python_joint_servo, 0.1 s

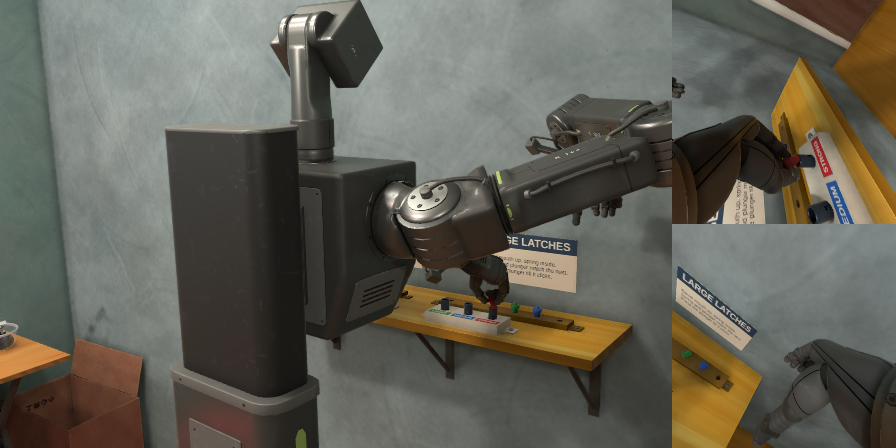R joints 124 55 -111 112 -101 69 -121, 534 -216 238, 0 0 -100, 100 0 0, 81, tips 13 -10 103, 18 89 104, 3 90 105, -11 90 102, -24 88 86. L joints 91 21 -107 114 33 -59 38, 491 -45 59, 49 19 -85, -39 92 -2, 3, tips 13 -25 104, 13 -50 105, 4 -33 89, -8 -33 52, -17 -33 47. Torso joints 627. Camera -734 -759 504, 72 66 -20, 67 -74 -3
right.servo_j([2.159, 0.960, -1.933, 1.956, -1.764, 1.207, -2.104])
right.gripper.move(0.081)
right.move_thumb(0.013, -0.010, 0.103)
right.move_index(0.018, 0.089, 0.104)
right.move_middle(0.003, 0.090, 0.105)
right.move_ring(-0.011, 0.090, 0.102)
right.move_little(-0.024, 0.088, 0.086)
left.servo_j([1.581, 0.368, -1.874, 1.993, 0.578, -1.021, 0.662])
left.gripper.move(0.003)
left.move_thumb(0.013, -0.025, 0.104)
left.move_index(0.013, -0.050, 0.105)
left.move_middle(0.004, -0.033, 0.089)
left.move_ring(-0.008, -0.033, 0.052)
left.move_little(-0.017, -0.033, 0.047)
torso.move(0.627)

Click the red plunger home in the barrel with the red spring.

right.servo_j([2.159, 0.959, -1.933, 1.952, -1.762, 1.206, -2.107])
left.servo_j([1.584, 0.366, -1.876, 1.990, 0.589, -1.018, 0.658])
left.gripper.move(0.000)
left.move_thumb(0.013, -0.033, 0.102)
left.move_index(0.014, -0.044, 0.103)
left.move_middle(0.004, -0.034, 0.091)
left.move_ring(-0.009, -0.034, 0.051)
left.move_little(-0.017, -0.033, 0.048)
